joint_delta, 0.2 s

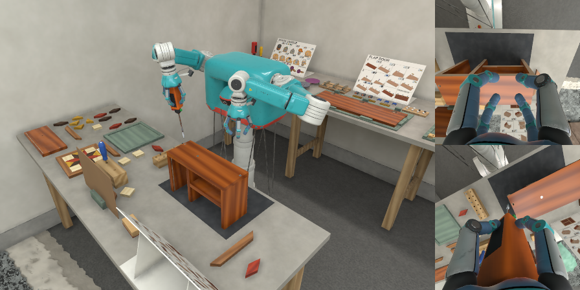R joints 110 22 -68 58 111 -105 45, 465 4 430, -10 5 -99, 94 34 -8, 35, tips 0 -24 122, 25 0 122, 0 24 122, -23 0 122. L joints 73 73 -45 120 105 -105 21, 372 286 349, 1 0 -100, -71 71 -1, 42, tips 0 27 123, 27 0 123, 0 -28 123, -28 0 123. Torso joints 533. Base. Camera 1190 1026 967, -59 -62 -52, -72 70 -2

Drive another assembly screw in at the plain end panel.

R544421479417467513505485t500534476i455501461m498455460r543501465 L500498499500499500501499t500500499i500500500m500499500r500500500 B500500500
